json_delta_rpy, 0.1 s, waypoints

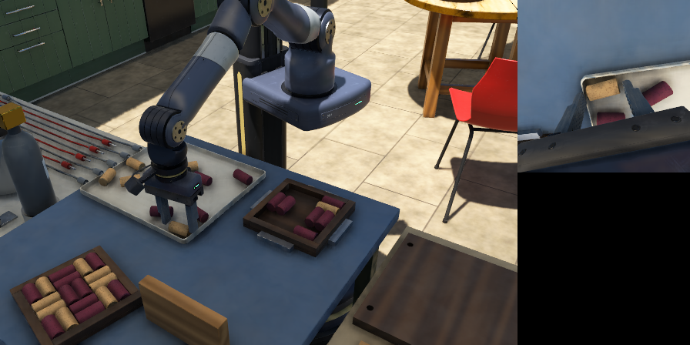R 282 -590 35, 1 1 -100, -92 -40 -1, 58. Base. Camera 1019 -954 692, -65 51 -56, 63 77 -3

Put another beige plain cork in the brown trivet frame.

{"arm": {"position": {"x": 0.4, "y": 0.2, "z": -0.1}, "rotation": {"roll": 0.3, "pitch": 0.1, "yaw": -0.8}, "grip": 0.40}}
